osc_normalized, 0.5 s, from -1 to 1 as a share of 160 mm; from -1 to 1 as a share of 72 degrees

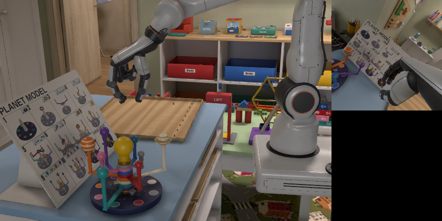R 581 110 205, -1 2 -100, 100 6 0, 29, tips 21 41 177, 34 91 178, 9 91 178, -14 57 94, -30 55 85. Base. Camera 268 1311 590, 16 -93 -33, -99 -16 -2

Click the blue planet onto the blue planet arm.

[0.116, -0.403, 0.050, 0.002, -0.002, 0.015, 0.57, 0.000, 0.000, 0.000, 0.000, 0.000, 0.000, 0.000, 0.000, 0.000, 0.000, 0.000, 0.000, 0.000, 0.000, 0.000, 0.000, 0.000, 0.000]
